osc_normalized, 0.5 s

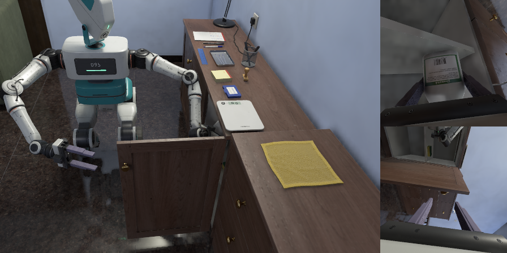R 662 12 224, 40 92 0, 0 0 100, 70. L 335 677 71, -54 72 -45, -80 -60 0, 103. Camera 1595 228 1156, -76 16 -62, 15 99 7

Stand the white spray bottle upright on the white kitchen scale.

[0.000, 0.000, 0.000, 0.000, 0.000, 0.000, -0.10, 0.187, -0.197, 0.133, 0.006, -0.002, -0.177, -0.54]
